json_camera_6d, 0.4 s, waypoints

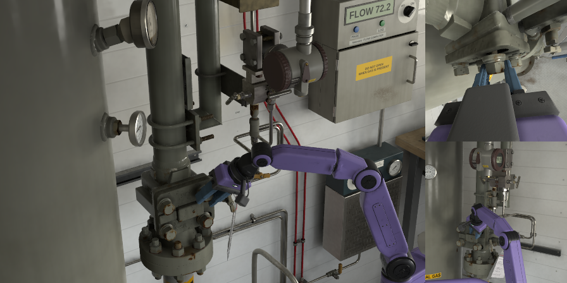R -16 150 1848, -63 54 56, 75 23 62, 32. Camera 2285, -3 -89 -46
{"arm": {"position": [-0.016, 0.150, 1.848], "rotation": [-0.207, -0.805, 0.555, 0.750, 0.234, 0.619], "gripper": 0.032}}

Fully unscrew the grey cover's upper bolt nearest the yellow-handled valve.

{"arm": {"position": [-0.018, 0.162, 1.855], "rotation": [-0.249, -0.804, 0.540, 0.786, 0.159, 0.598], "gripper": 0.022}}
